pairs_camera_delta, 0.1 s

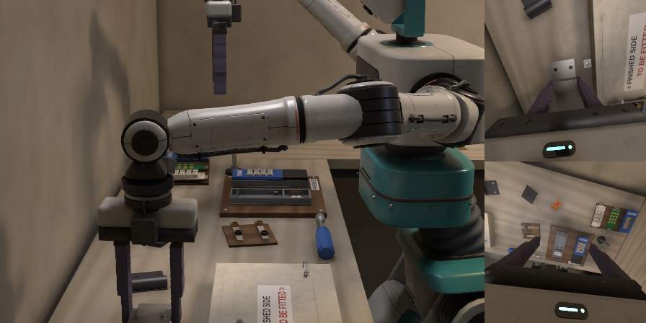R -47 -164 1589, 0 96 28, -5 -28 96, 128. L -127 214 1090, 0 96 28, 100 2 -5, 58. Base. Camera 560, 0 -96 -28

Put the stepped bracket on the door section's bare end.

R: position x=+0 y=+0 z=+0 | L: position x=+25 y=-39 z=+11 rotation rx=+0.0 ry=+11.0 rz=+3.3 grip=-10 | base forward=+0 left=+0 turn_left=+0.0
